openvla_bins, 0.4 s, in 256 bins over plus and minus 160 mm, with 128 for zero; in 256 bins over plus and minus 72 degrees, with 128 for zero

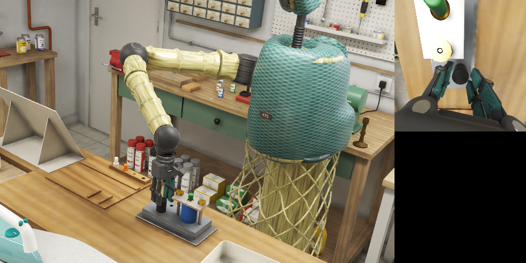R -124 233 1819, -9 91 39, -78 18 -60, 40. Camera 1042, 9 -91 -39

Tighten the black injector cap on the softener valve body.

127 129 129 131 102 117 92
